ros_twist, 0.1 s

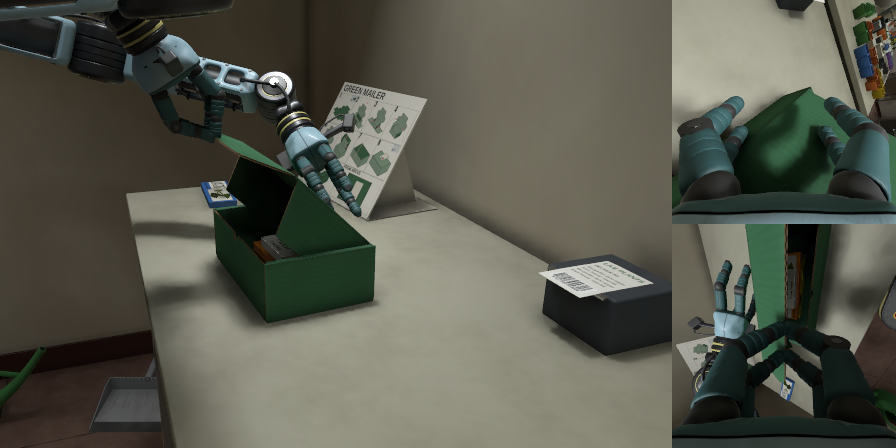R 430 -27 234, 51 -1 -86, -86 1 -51, 0, tips 19 -3 129, 19 5 129, -19 5 130, -19 -5 130. L 614 -71 116, 15 -77 -62, -49 -61 62, 83, tips 19 49 131, 19 -50 131, -19 -51 131, -19 49 131. Base. Camera 213 -859 391, 42 84 -33, 90 -45 1

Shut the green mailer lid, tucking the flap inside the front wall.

right_twist: {linear: {x: -0.022, y: 0.003, z: -0.070}, angular: {x: -0.01, y: -0.19, z: 0.06}}
right_gripper: {position: 0.000}
right_thumb: {thumb_x: 0.000, thumb_y: 0.000, thumb_z: 0.000}
right_index: {index_x: 0.000, index_y: 0.000, index_z: 0.000}
right_middle: {middle_x: 0.000, middle_y: 0.000, middle_z: 0.000}
right_ring: {ring_x: 0.000, ring_y: 0.000, ring_z: 0.000}
left_twist: {linear: {x: -0.001, y: 0.003, z: 0.000}, angular: {x: -0.02, y: 0.01, z: -0.06}}
left_gripper: {position: 0.083}
left_thumb: {thumb_x: 0.000, thumb_y: 0.000, thumb_z: 0.000}
left_index: {index_x: 0.000, index_y: 0.000, index_z: 0.000}
left_middle: {middle_x: 0.000, middle_y: 0.000, middle_z: 0.000}
left_ring: {ring_x: 0.000, ring_y: 0.000, ring_z: 0.000}
cmd_vel: {linear: {x: 0.000, y: 0.000}, angular: {z: 0.00}}
